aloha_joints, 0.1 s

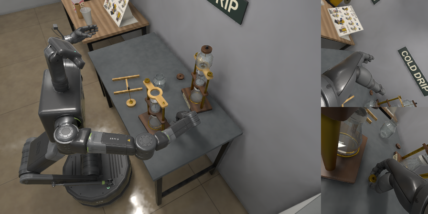R joints 90 18 -93 47 124 -66 -75, 622 -79 24, 0 0 -100, -4 100 0, 21, tips 15 28 124, 24 64 126, 7 64 125, -10 40 61, -21 39 55. L joints -6 22 110 143 91 -79 86, 200 492 368, 95 -30 11, -31 -95 7, 96, tips 15 12 123, 21 -106 124, 4 -106 125, -13 -107 122, -28 -104 102. Torso joints 181. Base. Camera 336 -750 1138, 14 59 -79, 97 -23 0
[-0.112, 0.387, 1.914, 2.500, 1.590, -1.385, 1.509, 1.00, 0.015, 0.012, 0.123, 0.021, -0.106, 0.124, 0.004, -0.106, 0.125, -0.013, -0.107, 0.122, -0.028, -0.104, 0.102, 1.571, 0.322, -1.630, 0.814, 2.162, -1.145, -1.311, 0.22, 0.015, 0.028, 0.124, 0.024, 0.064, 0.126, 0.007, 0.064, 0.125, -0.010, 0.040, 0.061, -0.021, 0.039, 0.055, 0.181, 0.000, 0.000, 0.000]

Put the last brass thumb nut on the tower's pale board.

[-0.112, 0.388, 1.915, 2.500, 1.590, -1.385, 1.510, 1.00, 0.015, 0.012, 0.123, 0.021, -0.106, 0.124, 0.004, -0.106, 0.125, -0.013, -0.107, 0.122, -0.028, -0.104, 0.102, 1.630, 0.372, -1.623, 0.899, 2.157, -1.168, -1.241, 0.07, 0.016, 0.037, 0.123, 0.023, 0.058, 0.124, 0.006, 0.061, 0.124, -0.010, 0.040, 0.058, -0.020, 0.040, 0.054, 0.181, 0.000, 0.000, 0.000]
